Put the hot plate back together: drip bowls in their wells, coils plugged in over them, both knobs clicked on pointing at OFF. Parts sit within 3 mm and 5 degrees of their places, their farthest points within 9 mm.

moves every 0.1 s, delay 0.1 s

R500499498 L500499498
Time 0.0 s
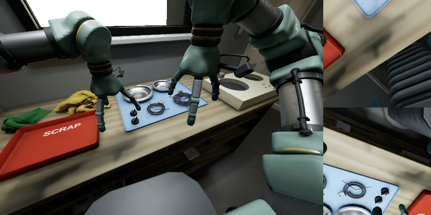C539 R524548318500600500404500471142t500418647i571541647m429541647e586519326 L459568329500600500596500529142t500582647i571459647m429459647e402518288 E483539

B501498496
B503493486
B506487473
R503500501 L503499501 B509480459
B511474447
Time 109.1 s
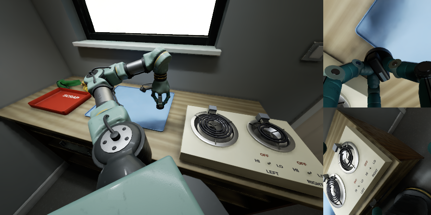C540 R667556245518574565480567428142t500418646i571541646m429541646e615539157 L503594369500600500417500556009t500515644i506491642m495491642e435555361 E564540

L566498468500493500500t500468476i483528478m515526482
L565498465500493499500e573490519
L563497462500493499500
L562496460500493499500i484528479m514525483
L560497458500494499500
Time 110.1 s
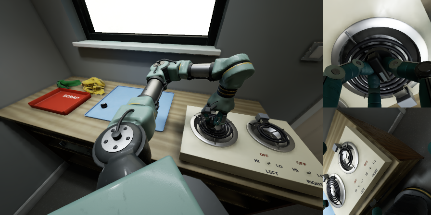C540 R666556245518574565480567428142t500418646i571541646m429541646e614539156 L562593335500600501407500537009t500516644i506491643m494491643e503550370 E564540

L558497456500495499500
L558498455500495499500i485528480m512526483
L558497456500496499500
L556497457500496499500
L551497461500497499500
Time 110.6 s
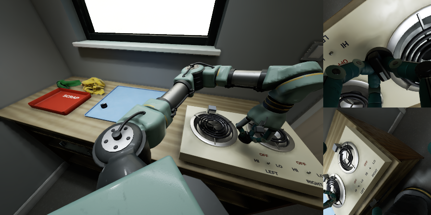C540 R666556245518574565480567429142t500418646i571541646m429541646e614539156 L589592314499600501405499530009t500516644i506492643m494492643e534549355 E564540

L543498467500498499500
L531498476
L520498484500499499500t500466474m511526484
L509498493
L502498498
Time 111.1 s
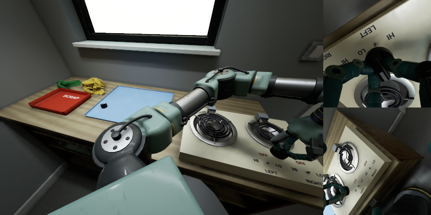C540 R666556245517574565480567429142t500418646i571541646m429541646e613539157 L608591300499600501404499527009t500516644i506492643m494492643e551547339 E564540

hold
hold
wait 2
Lt500465473i486528481
L498499501
L497499502
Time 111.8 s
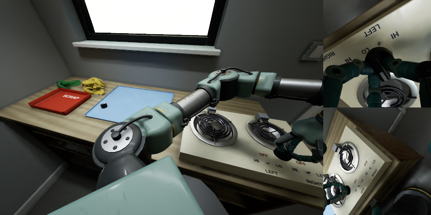C540 R666556245517574565480567429142t500418646i571541646m429541646e614539156 L610591299500600501404500526009t500516644i506492643m494492643e552547338 E564540

hold
hold
hold
L498504500
L498511500
L498522500500499499500
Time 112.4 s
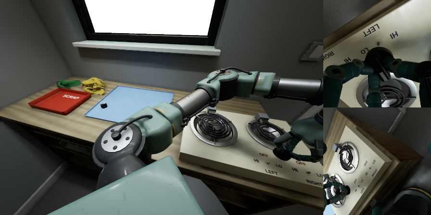C540 R666556245518574565480567429142t500418646i571541646m429541646e614539156 L609592300500600501404500526009t500516644i506492643m494492643e552547338 E564540

L498531501500498499500
L498533501
L498529501
L498520501500499499500
L498514501
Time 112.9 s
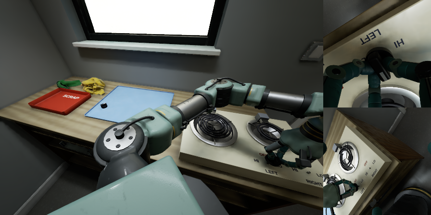C540 R666556245518574565480567429142t500418646i571541646m429541646e614539156 L609605300501600501403500525009t500516644i506492643m494492643e551557339 E564540

L498510500
L498510500
L498510500
L498510501
L498513501
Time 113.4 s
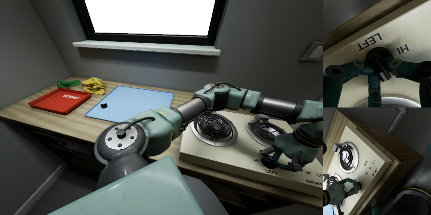C540 R666556245518574565480567429142t500418646i571541646m429541646e614539156 L610610300502600501403501524009t500516644i506492643m494492643e551561340 E564540

L499515501t500470481i473521471m527521471
L499516501
hold
hold
hold
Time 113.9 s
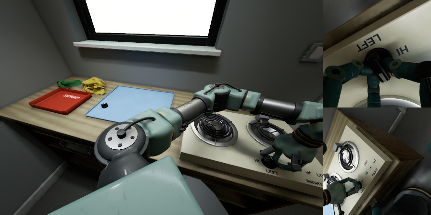C540 R667556245518574565480567429142t500418646i571541646m429541646e615539157 L611610300502600501403501524009t500515643i505491642m495490642e553561340 E564540

L499506501t500484492i485512488m515512488
L499499501t500499500i499500500m501500500
L499497501t500502500i501499500m499499500
L499496500t500502500i502499500m498499500
L498491500t500502500i502499500m497499500
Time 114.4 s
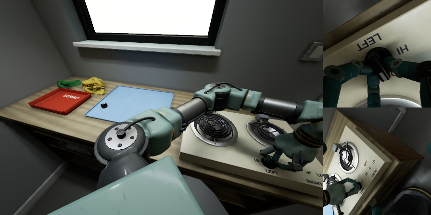C540 R667556246517574565480567429142t500418646i571541646m429541646e614539157 L610610300501600501403500524012t500518644i507490643m494490643e551560339 E564540

L496482501t500508500i511495501m489496501
L489472506t500511501i513496502m487496502
L479466514500501500500t500510502i513497503m487497503
L464468525500502501500t500503502i509499502m491499502
L452474536500503501500
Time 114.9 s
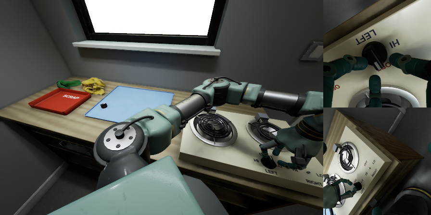C540 R666556245518574565480567429142t500418646i571541646m429541646e613539156 L606602302501600501403501524035t500529645i519486645m481486645e549555342 E564540

L443483542500504501500i503500501m497500501
L440489544500504501500
L440495543500504501500
L440497543500504501500i501500500
L440498543500505502500
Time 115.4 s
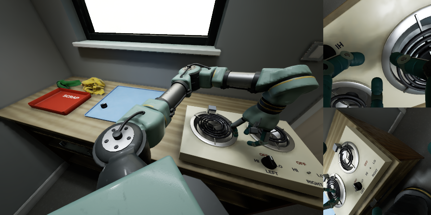C540 R666556245518574565480567429142t500418646i571541646m429541646e614539156 L582594320501600501405500530041t500529646i524486647m476486646e527551360 E564540

L440498543500506502500
L440499543500506502500
L440500543501506501500
L440500542501506501500
L440499541501506501500
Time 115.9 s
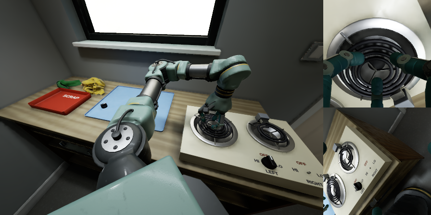C540 R666556245517574565480567429142t500418646i571541646m429541646e614539156 L555594340499600501408499538042t500529646i525486646m476486646e494550372 E564540

L439500540501506502500
L437501538501506502500
L437501536501506502500
L436502534501507501500
L435502533501507501500
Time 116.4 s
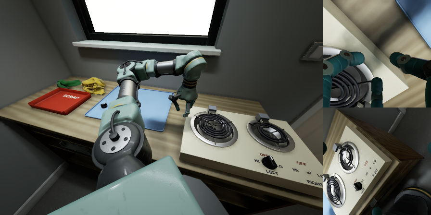C540 R667556245518574565480567429142t500418646i571541646m429541646e614539156 L527595359498600502412497547042t500529646i525486646m476486646e460552370 E564540

L434503531501507501500
L433504530501507502500
L433504528501507502500
L433505526501507502500e453505468
L433505525501507501500e455505466
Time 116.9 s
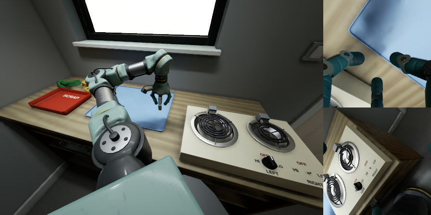C540 R667556245518574565480567429142t500418646i571541646m429541646e615539156 L496597374497600503418496556042t500529646i525486646m476486646e431556358 E564540

L432505525502507501500e460502466
L431505525502506501500e464497466
L431505525502506502500e470495469
L432505524501506501500e475496472
L432505524501506501500e480496476
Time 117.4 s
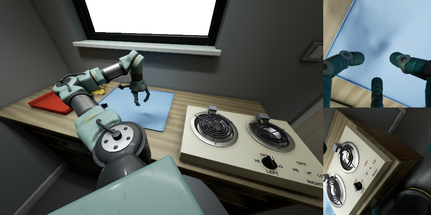C540 R667556245518574565480567428142t500418646i571541646m429541646e615539157 L465600386496600505424494564042t500529646i525486646m476486646e412557341 E564540

L432505524501506501500e485496479
L432505525501506501500e489495484
L432506525502506501500e492496488
L432505525502505501500e496496494
L432505524502505501500e500497501
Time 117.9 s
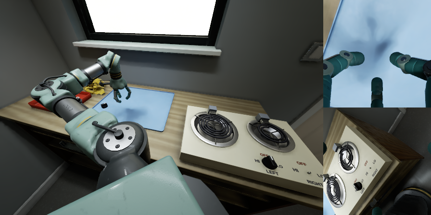C540 R667556245518574565480567428142t500418646i571541646m429541646e615539157 L433603398496600506430493571042t500529646i525486646m476486646e405555332 E564540

L432505524501504501500e505497508
L434505524501504501500e509497512
L441504522501503501500e514497519
L450503519501503501500e517497522
L463504513
